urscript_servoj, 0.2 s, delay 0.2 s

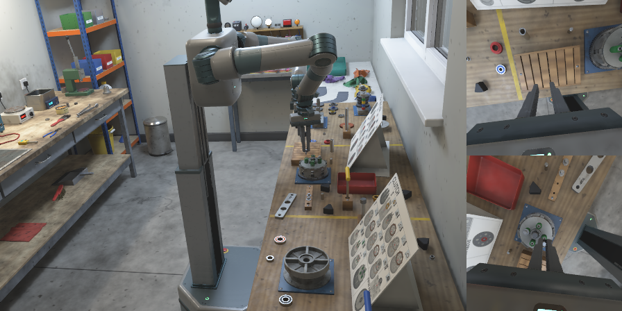R joints 99 3 -132 118 -104 49 -166, 419 0 142, 0 0 -100, -98 -22 0, 9. L joints 73 53 -110 135 58 -75 89, 378 243 129, 0 0 -100, 1 -100 0, 29. Torso joints 918. Base. Camera 543 -1889 953, -22 89 -40, 98 20 -10
servoj([1.7252, 0.0566, -2.3098, 2.0609, -1.8079, 0.8596, -2.9000]) # right
rq_move(237) # right
servoj([1.2788, 0.9221, -1.9156, 2.3645, 1.0155, -1.3148, 1.5568]) # left
rq_move(196) # left
set_torso([0.918])
set_base([0.000, 0.000, 0.0000])

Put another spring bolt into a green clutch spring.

servoj([1.7053, 0.0516, -2.3183, 2.0463, -1.8246, 0.8572, -2.8958]) # right
rq_move(255) # right
set_base([0.000, 0.000, -0.0003])
